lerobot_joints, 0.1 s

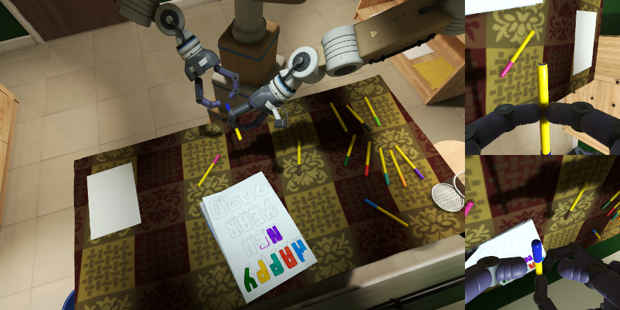R joints 56 -2 -61 77 -63 -30 15, 392 133 189, 14 64 -76, -61 66 44, 25, tips 0 -21 130, 0 21 131. L joints 72 57 -103 114 -16 -21 -98, 443 184 167, 52 -52 -68, 51 -45 73, 1, tips 0 10 130, 0 -8 131. Torso joints 553. Camera 753 387 734, -37 -27 -89, -48 88 -6
{"right_j1.pos": 56.3, "right_j2.pos": -2.4, "right_j3.pos": -60.6, "right_j4.pos": 77.5, "right_j5.pos": -63.4, "right_j6.pos": -30.0, "right_j7.pos": 14.6, "right_grip.pos": 20, "right_thumb_x.pos": 0.0, "right_thumb_y.pos": -20.8, "right_thumb_z.pos": 129.8, "right_index_x.pos": 0.0, "right_index_y.pos": 20.7, "right_index_z.pos": 130.9, "left_j1.pos": 72.1, "left_j2.pos": 56.6, "left_j3.pos": -103.5, "left_j4.pos": 114.4, "left_j5.pos": -16.0, "left_j6.pos": -21.1, "left_j7.pos": -97.5, "left_grip.pos": 1, "left_thumb_x.pos": 0.0, "left_thumb_y.pos": 10.0, "left_thumb_z.pos": 130.1, "left_index_x.pos": 0.0, "left_index_y.pos": -8.0, "left_index_z.pos": 130.9, "t1.pos": 553.3}

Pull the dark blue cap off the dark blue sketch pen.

{"right_j1.pos": 54.8, "right_j2.pos": -2.8, "right_j3.pos": -62.5, "right_j4.pos": 73.6, "right_j5.pos": -57.5, "right_j6.pos": -27.6, "right_j7.pos": 7.0, "right_grip.pos": 20, "right_thumb_x.pos": 0.0, "right_thumb_y.pos": -20.8, "right_thumb_z.pos": 129.8, "right_index_x.pos": 0.0, "right_index_y.pos": 20.8, "right_index_z.pos": 130.8, "left_j1.pos": 72.1, "left_j2.pos": 56.6, "left_j3.pos": -103.5, "left_j4.pos": 114.4, "left_j5.pos": -16.0, "left_j6.pos": -21.0, "left_j7.pos": -97.5, "left_grip.pos": 0, "left_thumb_x.pos": 0.0, "left_thumb_y.pos": -3.9, "left_thumb_z.pos": 120.1, "left_index_x.pos": 0.0, "left_index_y.pos": 14.0, "left_index_z.pos": 113.9, "t1.pos": 553.2}
